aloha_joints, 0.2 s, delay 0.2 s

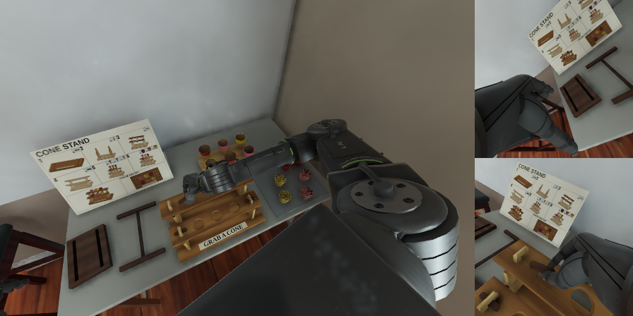R joints 53 48 -89 121 18 -54 97, 442 -65 214, -2 40 -91, 100 3 -1, 0, tips 13 30 104, 14 48 105, 6 37 53, -8 36 47, -19 35 43. L joints -32 56 19 134 40 -65 30, 376 349 262, 0 0 -100, -100 0 0, 81, tips 13 10 103, 18 -89 104, 3 -89 105, -11 -90 102, -24 -88 86. Torso joints 931. Base. Head -34 52. Camera 115 -42 775, 51 -35 -78, -57 -82 0
[-0.556, 0.978, 0.324, 2.334, 0.700, -1.126, 0.515, 1.00, 0.013, 0.010, 0.103, 0.018, -0.089, 0.104, 0.003, -0.089, 0.105, -0.011, -0.090, 0.102, -0.024, -0.088, 0.086, 0.925, 0.843, -1.546, 2.109, 0.322, -0.934, 1.689, 0.00, 0.013, 0.030, 0.104, 0.014, 0.048, 0.105, 0.006, 0.037, 0.053, -0.008, 0.036, 0.047, -0.019, 0.035, 0.043, 0.931, 0.000, 0.000, 0.000, -0.602, 0.899]

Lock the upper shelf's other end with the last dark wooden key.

[-0.557, 0.977, 0.325, 2.334, 0.699, -1.126, 0.515, 1.00, 0.013, 0.010, 0.103, 0.018, -0.089, 0.104, 0.003, -0.089, 0.105, -0.011, -0.090, 0.102, -0.024, -0.088, 0.086, 0.837, 0.728, -1.506, 2.067, 0.179, -1.111, 1.857, 0.00, 0.014, 0.038, 0.102, 0.015, 0.040, 0.102, 0.006, 0.037, 0.054, -0.008, 0.036, 0.047, -0.018, 0.035, 0.043, 0.931, 0.000, 0.000, 0.000, -0.599, 0.900]
